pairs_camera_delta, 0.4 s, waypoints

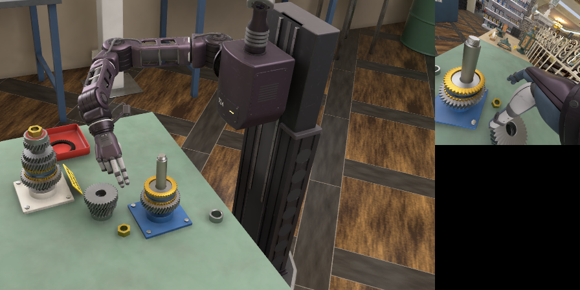R -253 74 1308, 21 84 50, 27 45 -85, 81, tips 13 -10 103, 20 89 104, 5 89 105, -8 34 55, -18 33 50. Base. Camera 992, 10 -81 -58

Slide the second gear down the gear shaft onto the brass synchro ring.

position x=-22 y=+5 z=+5 rotation rx=-7.9 ry=-17.8 rz=+15.7 thumb thumb_x=+0 thumb_y=+0 thumb_z=+0 index index_x=+0 index_y=+0 index_z=+0 middle middle_x=+0 middle_y=+0 middle_z=+0 ring ring_x=+0 ring_y=+0 ring_z=-1 little little_x=+1 little_y=+0 little_z=-1 | base forward=+0 left=+0 turn_left=+0.0
